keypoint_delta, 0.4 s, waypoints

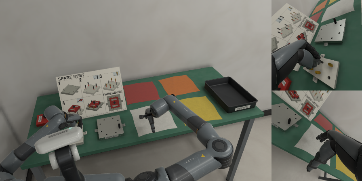R 38 858 887, 0 100 0, -19 0 98, 96, tips 17 -13 122, 29 106 123, 6 107 125, -18 107 121. L -392 893 896, 0 100 0, -52 0 -85, 0, tips 17 -39 123, 24 -52 124, 6 -58 124, -14 -42 56. Base. Camera 1778, -3 58 82, 100 6 0

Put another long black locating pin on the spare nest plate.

L500468501500499499500499499t502484494i499507497m500510495r500500500
